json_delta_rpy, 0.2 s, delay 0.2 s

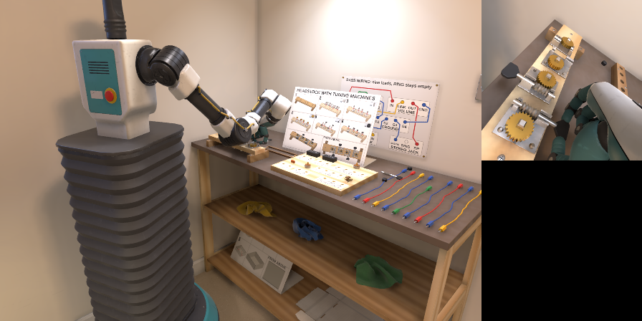R 509 -290 49, -9 7 -99, 44 90 2, 11, tips 18 29 106, 18 64 108, 7 45 63, -10 43 56, -22 42 51. Base. Camera -864 -821 510, 85 39 -35, 41 -91 -2

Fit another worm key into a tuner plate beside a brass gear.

{"arm": {"grip": 0.17, "thumb": {"thumb_x": -1.5, "thumb_y": -4.5, "thumb_z": 0.5}, "index": {"index_x": -0.1, "index_y": 5.6, "index_z": -0.4}}}
